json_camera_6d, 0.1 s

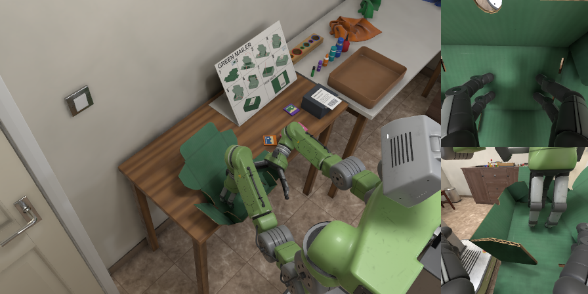R 160 153 1625, -52 83 -21, -83 -44 34, 126, tips 18 -101 127, 18 101 129, -18 102 129, -18 -103 129. L 58 188 1609, -1 61 79, -67 59 -46, 70, tips 19 43 147, 18 -43 146, -18 -43 147, -18 43 147. Base. Camera 2182, 0 -61 -79
{"right": {"position": [0.160, 0.153, 1.625], "rotation": [-0.191, -0.356, -0.915, -0.831, -0.438, 0.344], "gripper": 0.126, "thumb": [0.018, -0.101, 0.127], "index": [0.018, 0.101, 0.129], "middle": [-0.018, 0.102, 0.129], "ring": [-0.018, -0.103, 0.129]}, "left": {"position": [0.058, 0.188, 1.609], "rotation": [0.746, 0.534, -0.398, -0.666, 0.589, -0.458], "gripper": 0.070, "thumb": [0.019, 0.043, 0.147], "index": [0.018, -0.043, 0.146], "middle": [-0.018, -0.043, 0.147], "ring": [-0.018, 0.043, 0.147]}, "base": [0.000, 0.000, 0.000]}

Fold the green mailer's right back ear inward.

{"right": {"position": [0.174, 0.145, 1.632], "rotation": [-0.192, -0.357, -0.914, -0.828, -0.442, 0.346], "gripper": 0.126, "thumb": [0.018, -0.100, 0.127], "index": [0.018, 0.102, 0.129], "middle": [-0.018, 0.102, 0.129], "ring": [-0.018, -0.103, 0.129]}, "left": {"position": [0.058, 0.196, 1.618], "rotation": [0.748, 0.527, -0.405, -0.664, 0.589, -0.461], "gripper": 0.078, "thumb": [0.019, 0.043, 0.147], "index": [0.018, -0.050, 0.147], "middle": [-0.018, -0.042, 0.147], "ring": [-0.018, 0.045, 0.148]}, "base": [0.000, 0.000, 0.000]}
